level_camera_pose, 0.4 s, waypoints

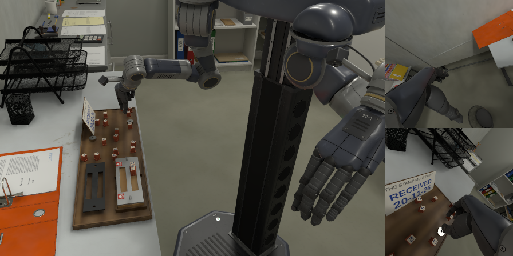R -243 642 1139, -1 100 1, -48 -1 88, 10, tips 15 29 125, 15 65 126, 6 43 75, -10 40 66, -21 39 59. L 215 350 384, 0 100 0, 80 0 60, 96, tips 15 12 123, 21 -106 124, 4 -106 125, -13 -107 122, -28 -104 102. Base. Camera 1461, 2 54 84, 100 -4 0
R439661535499600501452499588010t500500500i500500500m500500500r500500500l500500500 L554587346500600500580500560096t500500500i500500500m500500500r500500500l500500500 B500500500

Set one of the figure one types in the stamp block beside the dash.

R433663557500600500486500599011t500501500i501500500
